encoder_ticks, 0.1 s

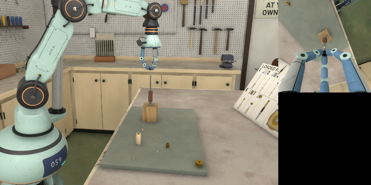R joints -45 18 74 -6 84 -88, 372 348 1206, 0 -2 -100, -69 72 -2, 10, tips 0 -14 146, 11 6 146, -11 6 146. Torso joints 286. Base. Camera 753 -739 1397, -36 89 -27, 93 38 0
1533,2251,2892,1979,3001,1045,10,0,-14,146,11,6,146,-11,6,146,286,0,0,2048

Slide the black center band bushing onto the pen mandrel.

1535,2249,2909,1979,2986,1045,0,0,-9,144,5,3,143,-5,3,143,286,0,0,2048
